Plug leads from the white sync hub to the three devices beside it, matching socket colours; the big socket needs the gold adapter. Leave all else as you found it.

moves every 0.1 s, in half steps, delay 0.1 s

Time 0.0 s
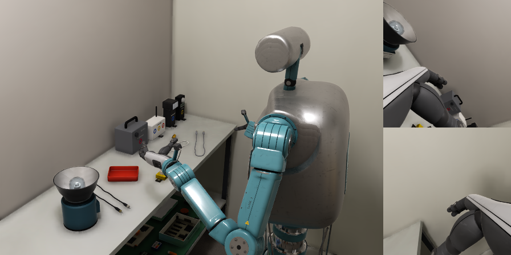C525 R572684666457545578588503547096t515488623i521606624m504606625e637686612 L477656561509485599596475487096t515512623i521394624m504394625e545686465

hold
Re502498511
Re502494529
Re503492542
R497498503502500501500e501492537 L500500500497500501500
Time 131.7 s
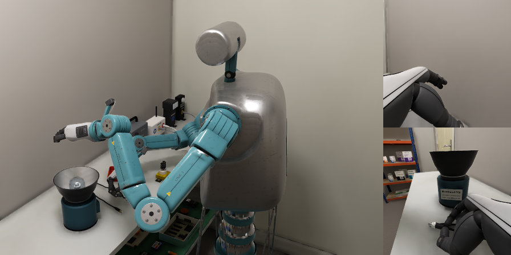C525 R443708552531574441411500454000t518535607i519555608m507544563e509681633 L410640539471555579594501534096t515512623i521394624m504394625e480664466

R495438524483508493500
R497446529474512490500e510498540
R500448534468514488500e512492556
R500448539468516490500e516494553
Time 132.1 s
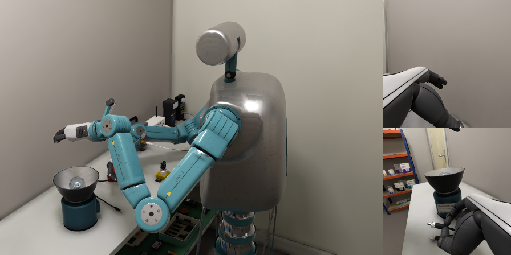C525 R442694557530564430408499460000t517535607i520555608m507545562e509679638 L410640539471555579594500534096t515512623i521394624m504394625e480664466

R501448537468516490500e527504536
R502448533466516487500e530512522
R500446532466516487500
R503438531468514490500t502509495i500491494
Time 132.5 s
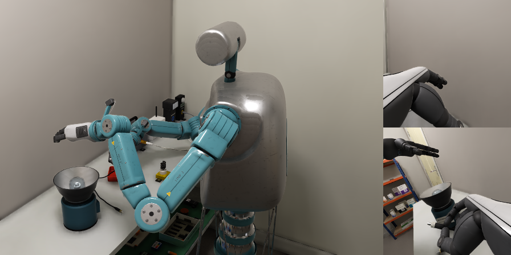C525 R442682564526543413404500471000t517535607i520555608m507545562e514680647 L410640539471555579594500534096t515512623i521394624m504394625e480664466

R506422534466514493500i500492495
R508408533465514495500
R510402530465514495500i502492495
R510400525465512495500t501508496
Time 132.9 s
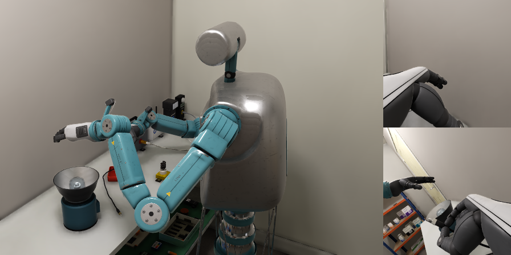C525 R443664571518519403402499482000t518536606i519554608m507545562e520682650 L410640539471555579594501534096t515512623i521394624m504394625e479664466

R511400526465512495500t502510495i502491494
R514402531467512496500t501508496i501492495
R517404534471512497500
R521406540475512499500
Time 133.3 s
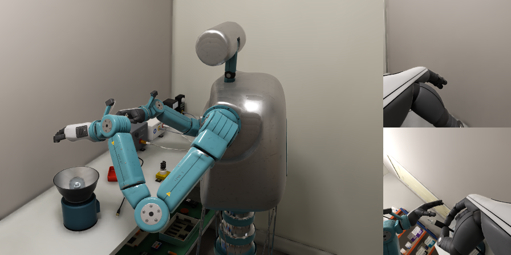C525 R445642577509495401400500491000t519536606i520554608m507545562e523683651 L410640539471555579594501534096t515512623i521394624m504394625e480664466

R525408546478512500500
R527412553483512500500
R531416557483512500500t501509495i501491494
R537426566483510500500t501508496
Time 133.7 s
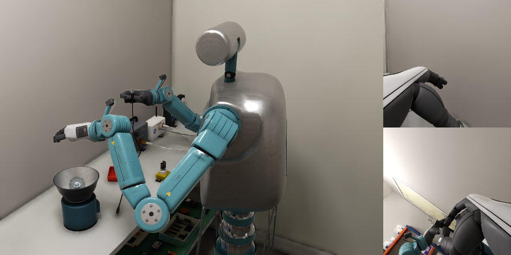C525 R450622588500481402400500500000t518536606i520554608m507545562e524682654 L410640539471555579594501534096t515512623i521394624m504394625e480664466

R542438574487508501500t501510495i501490494
R545452582490504503500t502511494i502489493e537490538
R550468588493502502500t502513492i502487491e550492537
R552480593494502500500t502515491i503486490
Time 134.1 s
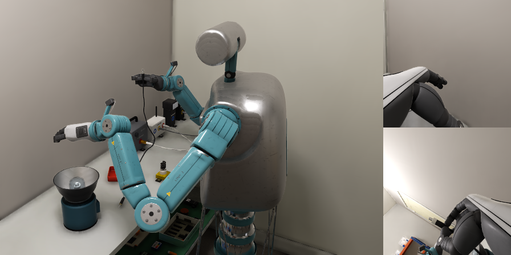C525 R458609604494472404400500506000t519537606i519553608m507545562e529680661 L410640539471555579594501534096t515512623i521394624m504394625e480664466

R551486595496506500500t501517490i503485490
R548490596500512500500t501518489i503485490
R548494598502516501500
R547500600504520500500i503484490e561500502
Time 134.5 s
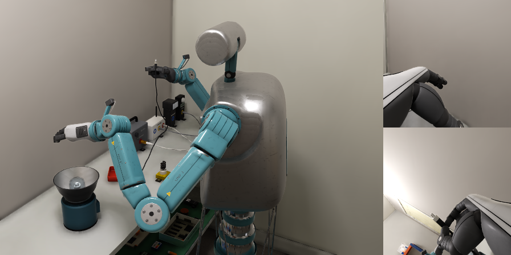C525 R468606625488471405401501513000t519538606i519552607m507545562e543678669 L410640539471555579594500534096t515512623i521394624m504394625e480664466

R546504602506522500500
R544508603507524498500
R541514600510530495500
R540516597513532494500
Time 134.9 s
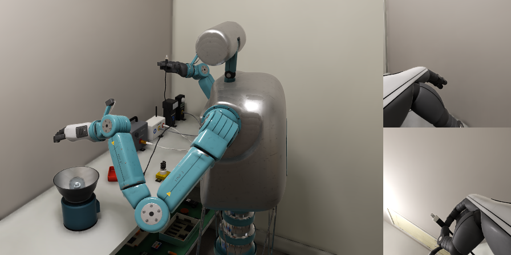C525 R477607646471476407404501530000t519537606i519552607m507545562e555678669 L410640539471555579594500534096t515512623i521394624m504394625e480664466

R537518592513532494500
R530518578510528495500
R519514555508520497500
R511508532504512500500
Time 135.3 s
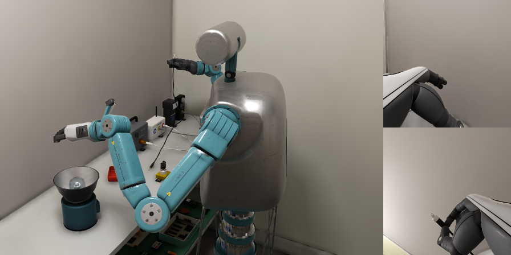C525 R483611664451485414413500550000t519537606i519552607m507545562e565677668 L410640539471555579594501534096t515512623i521394624m504394625e480664466

Rt501515491i503487491
Rt500511494i502490494m500501499
R500500500t500509495i502492496m500501500
hold
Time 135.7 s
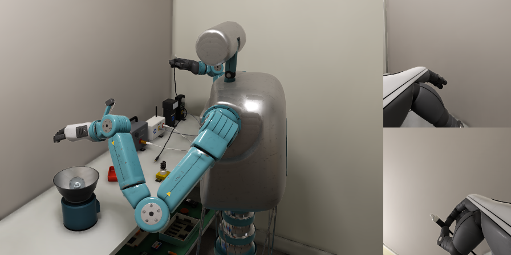C525 R484612667448486416415500553000t518537607i519552607m507545562e566677668 L410640539471555579594501534096t515512623i521394624m504394625e480664466

Rm500500501
hold
R497500501
hold
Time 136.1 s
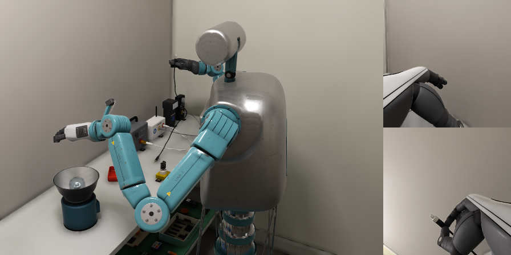C525 R484612667448486416415500552000t518537607i519552608m507546562e566677668 L410640539471555579594501534096t515512623i521394624m504394625e480664466

R498500499
hold
hold
R503508508501504496500
R508520518505510493500
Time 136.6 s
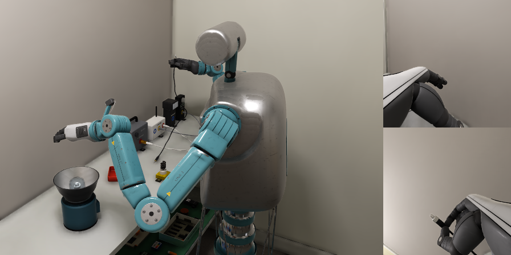C525 R484612667448486416415500552000t518537607i519552608m507546562e566677668 L410640539471555579594501534096t515512623i521394624m504394625e480664466

R514536531511518489500
R518548543515524484500
R522556549517528483500
R521560551517528483500
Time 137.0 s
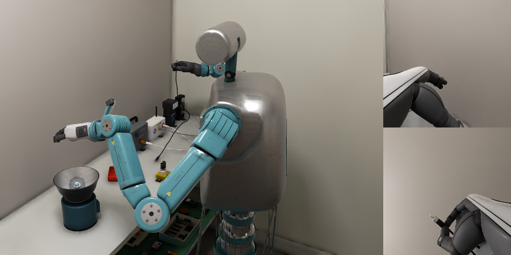C525 R486619674438496422422502562000t518537607i519552608m507546562e571677665 L410640539471555579594501534096t515512623i521394624m504394625e480664466

R521562551518528481500
R521562551518530481500
R520562548516530481500
R519560544514530480500t501511494i502491494
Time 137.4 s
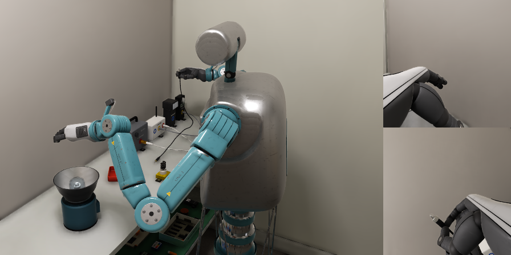C525 R489633685423514437437502578000t518537607i519552608m507546562e578678659 L410640539471555579594501534096t515512623i521394624m504394625e480664466

R516560541511530478500t501510495i502492495
R517558539509530478500
R515558538509530478500
R515560538507532477500e505508476
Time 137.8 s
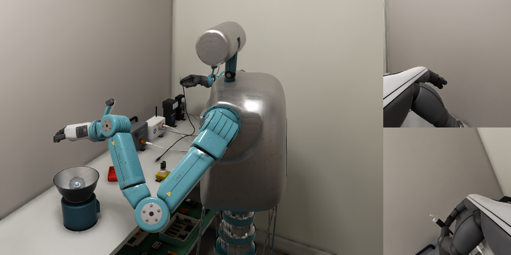C525 R493646695415531457456502590000t518537607i519552608m507546562e583679654 L410640539471555579594501534096t515512623i521394624m504394625e480664466

R515560538507532477500
R514560536507530477500t501510494i502491494
R514560536507530477500
R515562534507530477500
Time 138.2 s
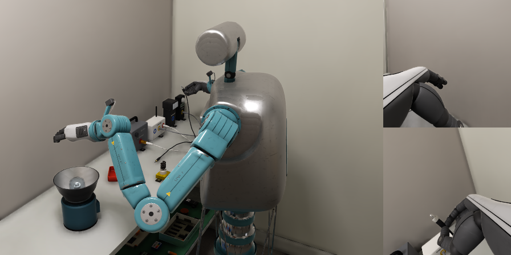C525 R496660704414547479477503597000t518537607i519552608m507546562e584680649 L409640539471555579594501534096t515512623i521394624m504394625e479664467

R515562534505530476500t501512493i502489493
R514562531501530475500t501514492i503488492
R514562529498530473500t501512493i502489493
R514562529495530474500i502490494
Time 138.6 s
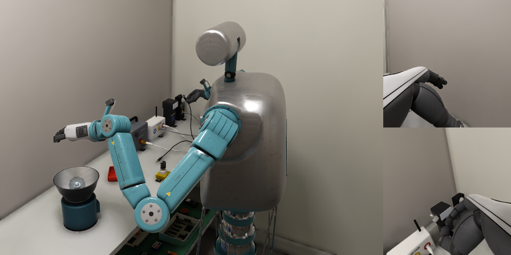C525 R499673712421562499499501600000t518537607i519552608m507546562e582683645 L410640539471555579594501534096t515512623i521394624m504394625e479664467

R514562529495530474500t501510495i502492495
R513562527497530475500
R512560524497530475500
R511558521495530474500
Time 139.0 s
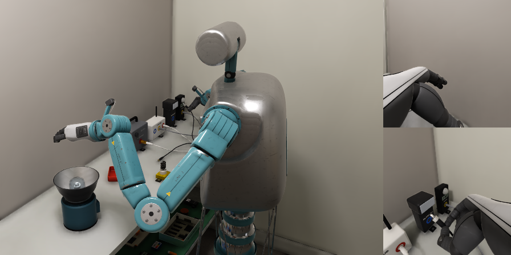C525 R502687719435575512521502598000t518537607i519552608m507546562e575686644 L410640539471555579594501534096t515512623i521394624m504394625e480664466

R509560521494530476500t501511494i502490494
R507562520493532480500i502491495
R506562517490534481500e455508506
R505558515489532483500
